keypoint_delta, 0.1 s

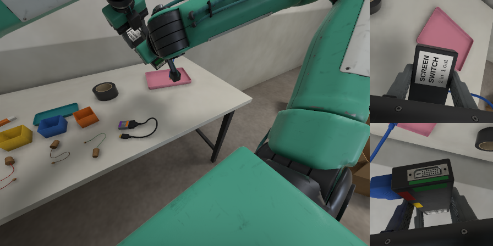R -123 149 484, -43 38 82, -74 38 -56, 56. L -169 127 531, -5 81 58, 73 -37 57, 55. Camera 421, 0 73 68, 100 0 0

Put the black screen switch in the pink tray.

R499500500493504494508497505 L499500500518491512485509486
